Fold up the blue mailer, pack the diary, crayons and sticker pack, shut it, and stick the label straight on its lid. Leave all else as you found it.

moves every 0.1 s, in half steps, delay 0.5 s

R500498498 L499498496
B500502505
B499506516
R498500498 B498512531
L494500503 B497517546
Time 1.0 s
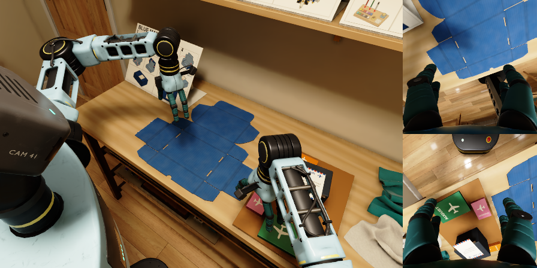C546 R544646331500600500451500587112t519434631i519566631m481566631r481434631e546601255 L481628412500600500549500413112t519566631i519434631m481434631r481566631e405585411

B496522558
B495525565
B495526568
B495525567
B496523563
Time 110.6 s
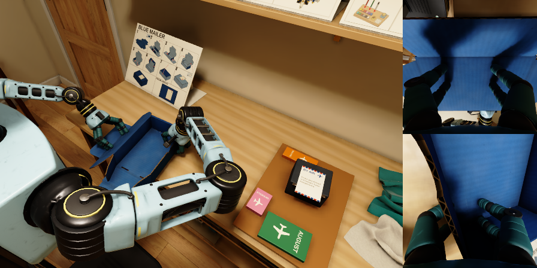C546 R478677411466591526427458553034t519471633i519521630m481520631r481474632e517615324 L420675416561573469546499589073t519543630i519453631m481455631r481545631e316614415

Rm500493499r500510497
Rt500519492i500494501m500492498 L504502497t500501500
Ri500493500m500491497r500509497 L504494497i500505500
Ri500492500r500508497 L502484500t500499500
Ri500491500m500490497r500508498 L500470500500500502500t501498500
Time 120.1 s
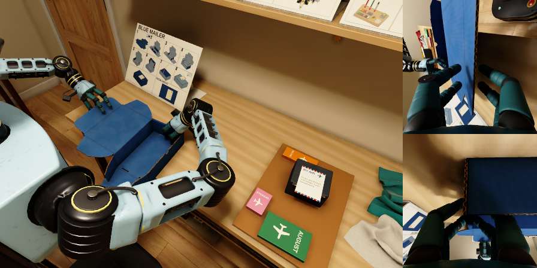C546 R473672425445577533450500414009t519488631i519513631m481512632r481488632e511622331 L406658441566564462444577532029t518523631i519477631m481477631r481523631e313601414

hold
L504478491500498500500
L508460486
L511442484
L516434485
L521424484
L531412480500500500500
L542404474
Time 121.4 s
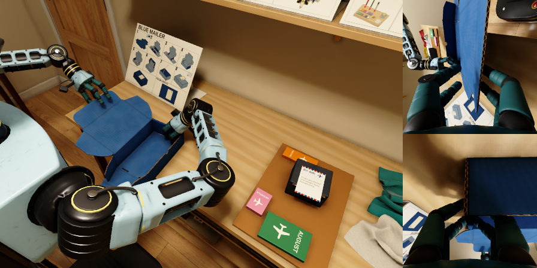C546 R473672425445577532450500414003t519491630i519510631m481510630r481491630e511622331 L410643438567565463444576532029t518523631i519477631m481477631r481523631e312598413

L606442436e583510556
L608456436e587504553
L602472437t501500499e590506547
L595486442
L592500445
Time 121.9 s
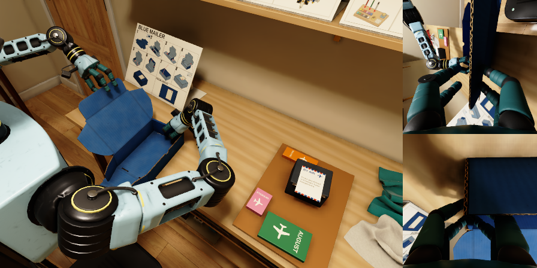C546 R473672425444577533450500414003t519491630i519510631m481510630r481491630e511622331 L424624430566565462443576532029t518523631i519477631m481477631r481523631e318600420

L590510447
L582516450t499500501
L569520457
L551520466
L535516477
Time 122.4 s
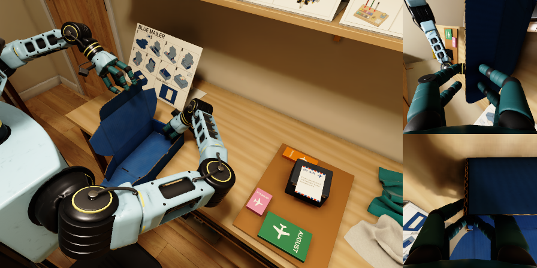C546 R473672425444576533450500414003t519491630i519510631m481510630r481491630e511622331 L445615418566565462443576532029t519523631i519477631m481477631r481523631e336602430

L520510486
hold
hold
Ri500472483m500475485r500524486 Lt501500499
hold
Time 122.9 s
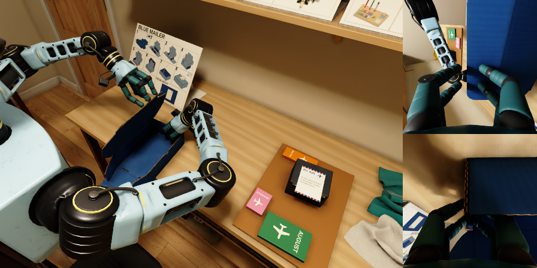C546 R474672425444576533450500414003t519491630i519510631m481510630r481491630e511622331 L462618408566565462443576532030t518523631i519477631m481477631r481523631e352603434

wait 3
Lt499500501
L496498501
L479490510
L457482522
L428476538
L403474550
L389484559
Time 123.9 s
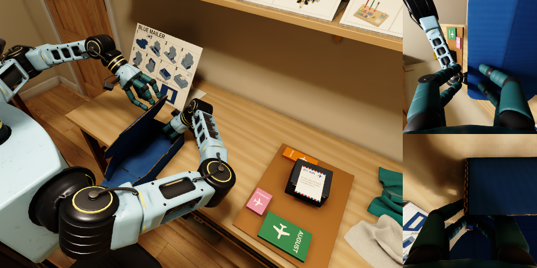C546 R473672425444577533450500414003t519491630i519510631m481510630r481491630e511622331 L464619407567564462444577531030t519523631i519477631m481477631r481523631e354603435

L383496562
L385512562
L387528561
L394542556
L404550552
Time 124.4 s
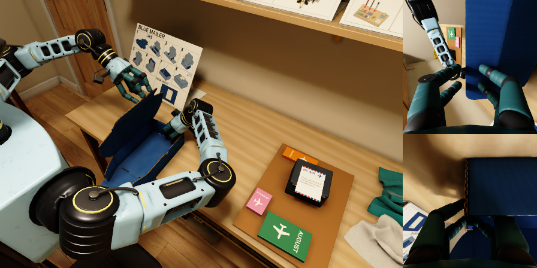C546 R473672425444577533450500414003t519491630i519510631m481510630r481491630e511622331 L454616413567564463444577531029t518523631i519477631m481477631r481523631e344603433

L420552543
L437548532
L460534517
Ri500471482m500475486r500523487 L479518508
hold
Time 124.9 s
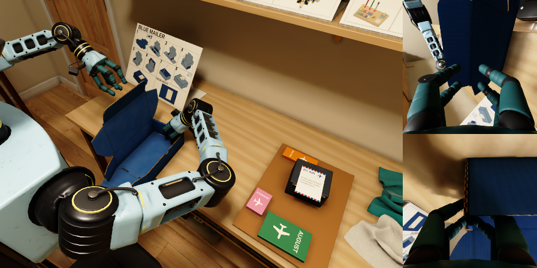C546 R473672425445577533450500414003t519491630i519510631m481510630r481491630e511622331 L433618425567564463444577531029t518523631i519477631m481477631r481523631e323601423

hold
hold
hold
R513498494500510500500 L480500514t500511500i500488500m500489500r500511500
R525498491500522500500 L458504528502502500500t500523500i500476500m500477500r500523500
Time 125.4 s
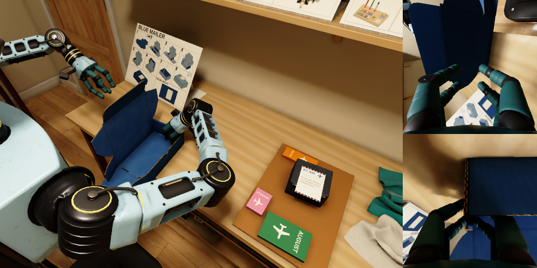C546 R473672425445577533450500414003t519491630i519510630m481510630r481491630e511622331 L419628433567564462444577531029t518523631i519477631m481477631r481523631e315599416

R534498488500530500500 L448510540508508497500t500533500i500466500m500467500r500533500
R540498487500534500500 L452514539515514491500t500530500i500466500m500466500r500534500
R542500486500538500500e523490459 L470518534520522488500i500477499m500476499
R544500486500540502500e523488459 L486520525524528487500t500510499
R544498484500540502500 L499520516526530487500r500504499
R546498484502540500500 L504520513528530487500
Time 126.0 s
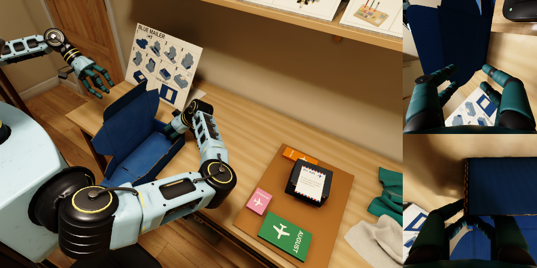C546 R474672425446577534447500415003t519491630i519510630m481510630r481491630e512622329 L417628434567564462444577531041t518529632i519472631m481472631r481528631e314599415

R543498482500542500500 L506518511530530484500
R541500480500544500500 L508518511530530484500
R539498479500544500500 L508518511528530485500
R536498477500544500500 L508520511528532485500
R532498476500546500500 L506520511528532485500
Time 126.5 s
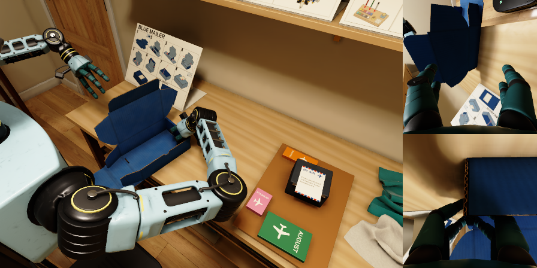C546 R484672423458577548425500434003t519491630i519510630m481510630r481491630e517620321 L409632442566564460457575550112t518565631i519435631m481434631r481566632e314599415

R530498474500546500500 L506518511528532485500
R525500471500546500500 L506518511528530485500
R521500470500546500500 L506518511528530485500
R515498471502546500500 L506518511528530485500
R510498468500548500500 L508518511528530485500
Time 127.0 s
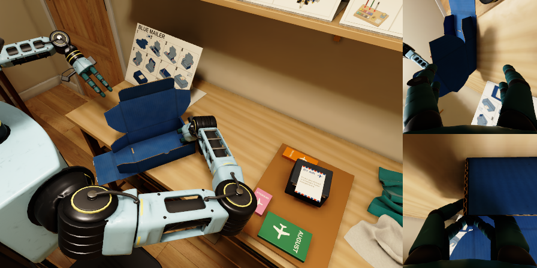C546 R493672419475577559408500460003t519491630i519510630m481510630r481491630e520618312 L411636445564565459479566572112t518566631i519435631m481434631r481566631e317601418

R504498467500546500500 L508518511530530484500
R497500462500546500500 L508520511530530484500
R491500461502544500500e497512492 L506518511528530485500e516504511
R487498460502544500500 L506518511528530485500
R483498462500542500500 L506518511528530485500
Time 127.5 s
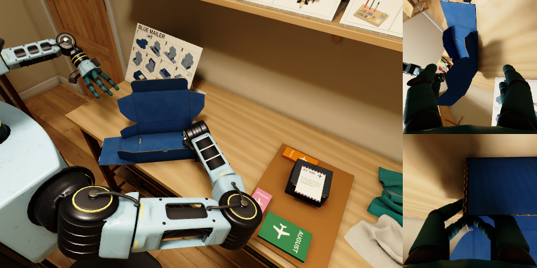C546 R499672414496577564400501493003t518491630i519510630m481510630r481491630e522619306 L412641448562566457504552586112t518566631i519435631m481434631r481566631e320604421

R481498463500542502500 L506520511528530485500
R479498465500540500500 L506518511528530485500
R480500467500540500500 L508518511528530485500
R478500469500536500500 L506518511530530484500
R479500473500534500500 L506518509528530487500
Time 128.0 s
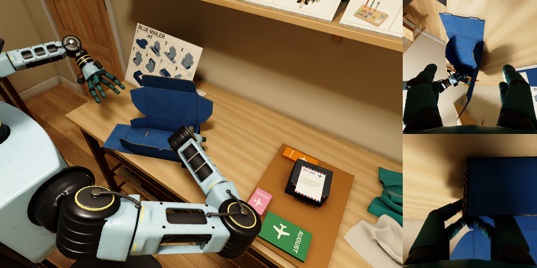C546 R499672407517576562403501525003t518491630i519510630m481510630r481491630e521621303 L414645451560567457529532590112t518566631i519435631m481434631r481566631e324606423

R484500480500524500500 L503512508521520490500
hold
hold
hold
L501498496500500500500
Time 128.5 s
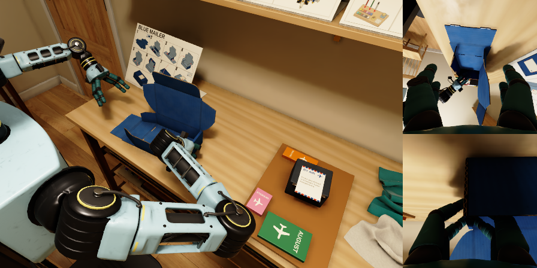C546 R495672400534576555414500552003t518491630i519510630m481510630r481491630e519626305 L415649454558569457551509585112t518566631i519435631m481434631r481566631e327608425

Ri500471481m500476486r500522488
hold
Rt500514494i500477487m500481491r500517492 Lt500506497i500494497m500494497r500506497
Rt500505498i500492496m500493497r500506497 L504506497t500518489i500481489m500482489r500518489
Rt500499500i500501500m500501500r500499500 L506512497t500527482i500472482m500473482r500528482
R500498498t500497500i500503500m500503500r500497500 L508518497
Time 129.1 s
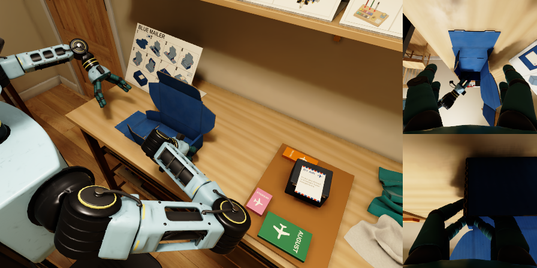C546 R493672397539576551420500560003t518491630i519510630m481510630r481491630e517628308 L416651455558570458559500581112t518566631i519435631m481434631r481566631e328609425

R498496498t500495500i500505500m500505500r500495500 L509518494
R498494498t500490500i500509500m500510500r500490500 L509520494
R497492496i500508500m500508500r500492500 L509520494
R499486494t500495500m500505500 L509520496500502500500m500497498
R499476494i500502500 L509518496
R497460492e507482505 L509518496
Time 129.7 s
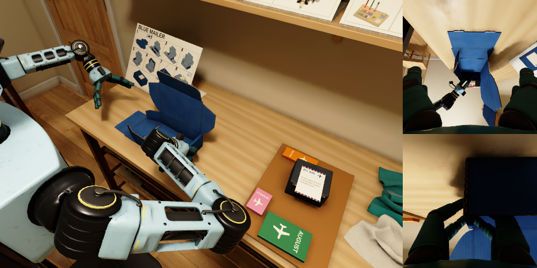C546 R493672397539576551420500560007t518489631i519512631m481512631r481489631e517628308 L416652455557570458559500581112t518588618i519414620m481415620r481586620e329609425

R494446491e509476506 L509518496
R494432489 L509520494
R490430490498500502500 L509520494
R480450502494496511500 L509520494
R467472518489492520500 L509518494
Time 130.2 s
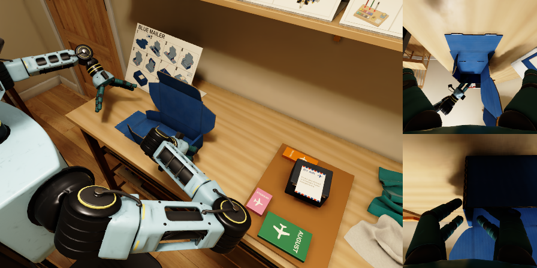C546 R493670397539576551420500560026t518479631i519521631m481521631r481480631e518628308 L418657454557570458559500580112t518593614i519406613m481406613r481594613e331611426

R459490530487490527500 L509518494
R455498533485490531500 L509518494
R455502535486490533500 L511518494
R457504534486490533500 L511518494
R464512535486490533500 L511518494500500502500
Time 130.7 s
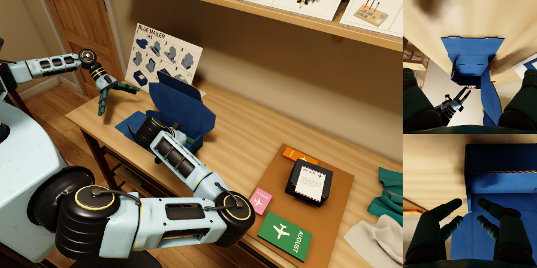C546 R491657396537578551420499560026t518479631i519521631m481521631r481479631e519623309 L420661454557570457560500580112t518593614i519406613m481405613r481594613e332613426

R472522534486492533500 L511518494
R479534532486492533500 L511518492
R487542529486494533500 L512516490
R492552524486496533500 L512516490
R497558519485496531500 L512514490
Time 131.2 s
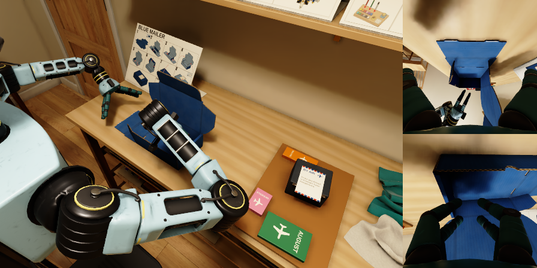C546 R482657403516588544417488555026t518479631i519521631m481521631r481479631e516624318 L423665453557570457560500580112t518593614i519406613m481405613r481594613e334615427

R499564514485498529500 L512514490
R502564510485498527500 L514514487
R507556503488498525500 L514514487
R509544496492500522500 L514514487
R507530495497500515500 L514514487
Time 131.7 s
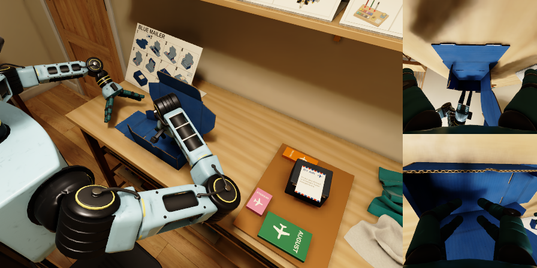C546 R477665410492594533419475553026t518479631i519521631m481521631r481479631e513627323 L425670452556571457560501580112t518593614i519406613m481405613r481594613e336616427

R505520495 L512512488
R501512496498500502500 L508508490
Rt500498501r500499501
hold
Rt500496502r500497502
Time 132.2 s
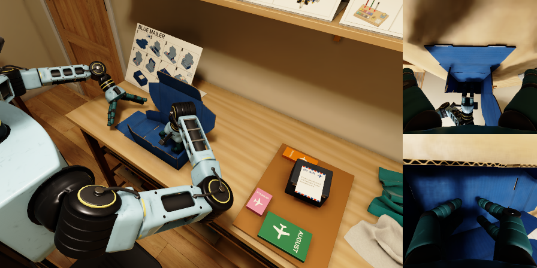C546 R477677412473594523424465555026t518479631i519521631m481521631r481479631e509632324 L428673450556571457560500580112t518593614i519406613m481405613r481594613e337618427

Rt500495502r500496502
Rr500495502
Rt500494502r500495502
hold
Rt500493502r500494502 L500500500
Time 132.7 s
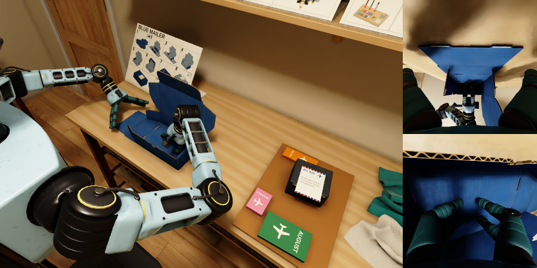C546 R478679411470593522426463555023t518482630i519521631m481521631r481482630e509632324 L429675449556571457560500580112t518593614i519406613m481405613r481594613e338619427

hold
Rt500493502r500494502
Rt500492502r500493502
hold
Rt500492502
Rt500492502
Rt500491502r500493502 L509502492
L521508482502502500500
Rr500493502 L532510474
Rr500493502 L539506469
Rt500491503r500493503 L541502468
L535500471
L527500479
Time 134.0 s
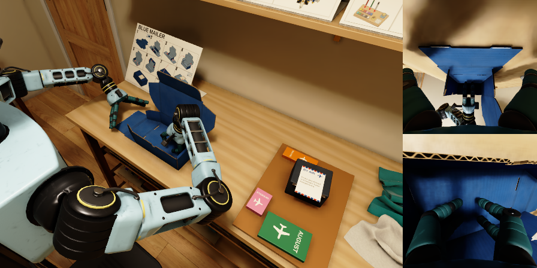C546 R477678411470593522425463555025t518480631i519521631m481521631r481480631e509632324 L429675449557571457560500580112t518593614i519406613m481405613r481594613e339619427

Rt501491502r500492502
Rt501490502
L502498498
hold
Rt500490501
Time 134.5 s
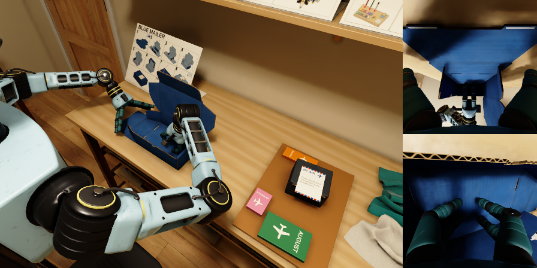C546 R477678412470593522426463555025t518480631i519521631m481521631r481479631e509632324 L436676443556571457561500580112t518593614i519406613m481405613r481594613e342621428

Lt500493505i500506505m500507505r500493505
L502500498t500487509i500513509m500514509r500487509
L504500497t500487508i500513508r500488507
Rr500492501 Lt500489507i500512507m500511506r500490506
Lt500491506i500511507m500511507r500490506
Lt500487508i500511507m500511507r500490507
Lt500487506i500512508m500512508r500486508
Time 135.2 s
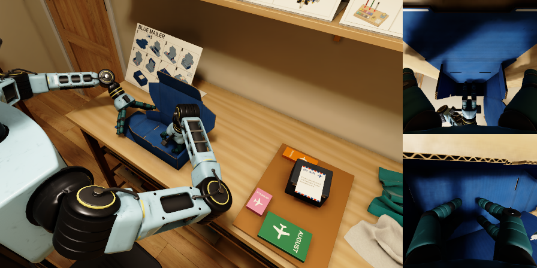C546 R477678412471593522426463555026t519479631i519521631m481521631r481479632e509632324 L438676442556571457561500580112t518591615i519407614m481407614r481593614e342621428

Lt500486503i500513505m500512505r500486506
Lt500488501i500513503m500513503r500486504
Lt500489500i500512501m500512501r500497501
Lt500489500i500512500m500500501r500504499
Rt500492502 Lt500490500i500512500
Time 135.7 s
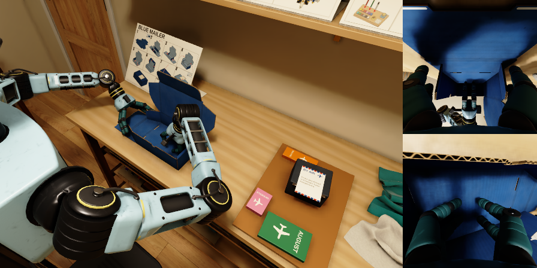C546 R477678412470593522426463555026t519479631i519521631m481521631r481479631e509632324 L439676441556571457561500580112t518572628i519425626m481425626r481576625e343621428

Lt500496500i500511500m500496500
Lt500497500i500507501m500513502r500486504
Lt500485500i500523501m500534503r500466506
Lt500473497i500539495m500550499r500449502
Lt500474497i500539493m500547495r500452498
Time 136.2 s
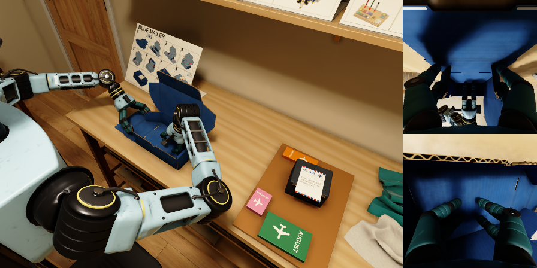C546 R477678412470593522425463555027t519478631i519521631m481521631r481479631e509632324 L439676441556571457561500580092t518552631i519444631m481439631r481566630e343621428

Lt500512500i500485499m500491496r500509496
Lm500474497r500521495
Lm500466496r500528494
Lm500478495r500517493
R502500498t500492503 Lm500486497r500510496
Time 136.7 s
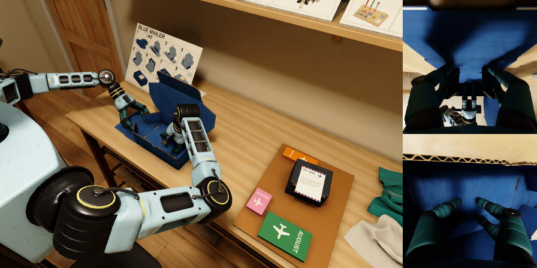C546 R477678412470593522425463555027t519479631i519521631m481521631r481479631e509632325 L438676442556571457561500580048t518534631i519470632m481462635r481543635e343621428

Rr500493502 Lm500493498
Rt500493502 Lm500506502r500501500
Lm500510503r500495503
Rr500497501 Lm500512503r500492504
Rt500496500 Lm500510502r500491503
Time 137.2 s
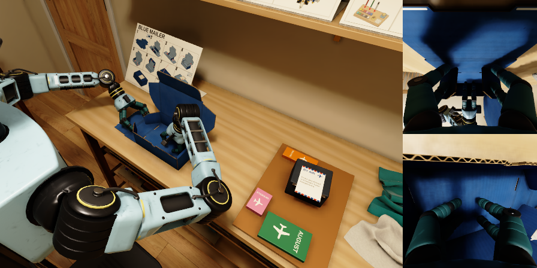C546 R477678412470593522425463555026t519479631i519521631m481521631r481479631e509632324 L438676442556571457561500580070t518544631i519458632m481452630r481548630e343621428

R501508496r500498500 Lm500508502r500491503
R503516495t500497500r500498500 L501500496m500506501r500493502
R503520493r500499500 Lm500505501r500494501
Rt500497500 L503500495
R499518496t500496501 Lm500502500
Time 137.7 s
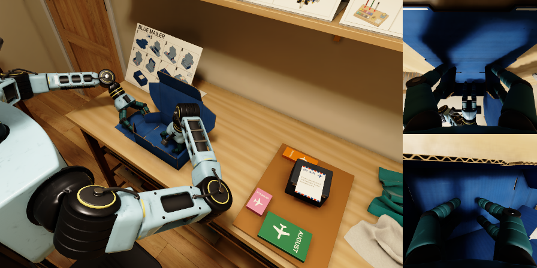C546 R477678412470593522426463555029t519476632i519521631m481521631r481476632e509632325 L439676442556571457561500580074t518545631i519455631m481450630r481552629e343621428

L504500497
L504500497m500500499r500498500
Rt500494502 L504500497m500499500r500499500
R498514498 L505500495m500499500
Rr500495502 Lm500498500r500500499
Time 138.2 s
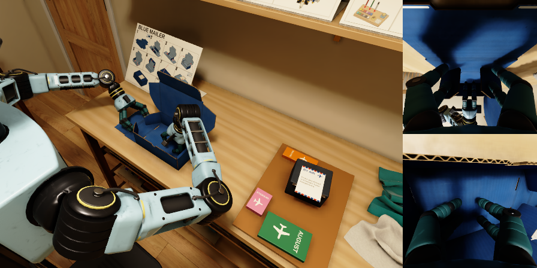C546 R478678411470593522426463555026t519479631i519521631m481521631r481479631e509632324 L439676441556571458561500580074t518545631i519455631m481457632r481545632e343621428

Rt500493503
L506500497r500501500
Rr500494502 Lm500499500r500502500
Rr500494502 L506500497m500499500
L507500495
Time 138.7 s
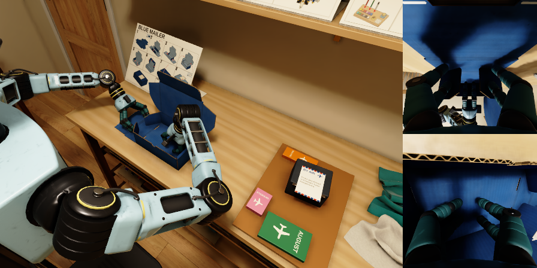C546 R478678411471593522425463556025t519480630i519521631m481521631r481480630e509632324 L439676441556571457561500580074t518545631i519455631m481457631r481543632e343621428

Rt500492502 L512500490m500499500r500501500
Rr500494502 L518500485
L523498482r500501500
Rr500494502 L527498479
R498516498502500502500 L531500478
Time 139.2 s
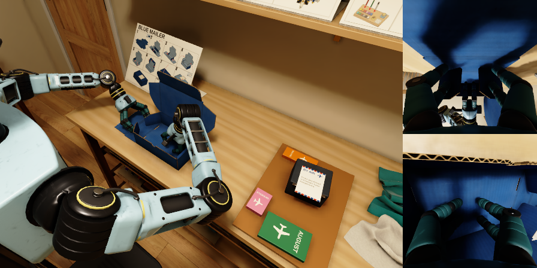C546 R478678411471593522425463556025t519480631i519521631m481521631r481480631e509632324 L440676440556571458561500580074t518545631i519455631m481455631r481545631e343621428

Rt500492502r500494502 L532500476
L534500474
Rr500494502 L534500474
L532500476
Rt500492502r500493502 L530500476
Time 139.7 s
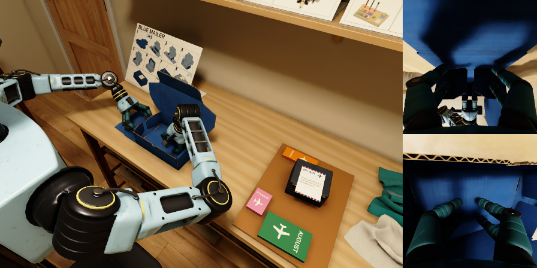C546 R478678411471593522425463556026t519480631i519521631m481521631r481479631e509632324 L443676438556571457561500580074t518545631i519455631m481454631r481545631e345622428

L527500481
L523500484r500501501
L520500486
Rt500491502 L514500489m500499499
L509500492
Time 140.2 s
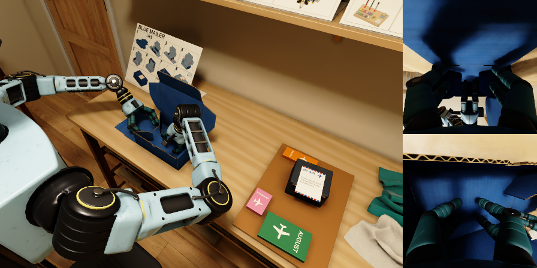C546 R478678411470593522425463555026t519479631i519521631m481521631r481479631e509632324 L449676433556571457561500579074t518545631i519455631m481454631r481546631e349623429

hold
Lm500499500r500500499
hold
hold
hold
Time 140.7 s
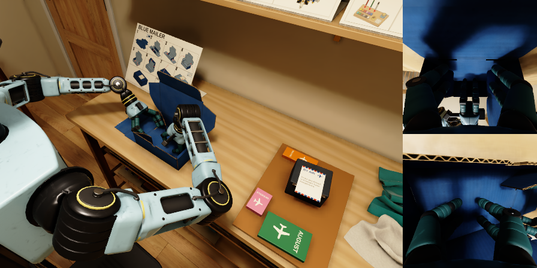C546 R478678411470593522425463555026t519479631i519521631m481521631r481479631e509632324 L454676430556571458561500580074t518545631i519455631m481455631r481546632e352624429

L502502500
Lr500502500
hold
L502502500m500499501
hold
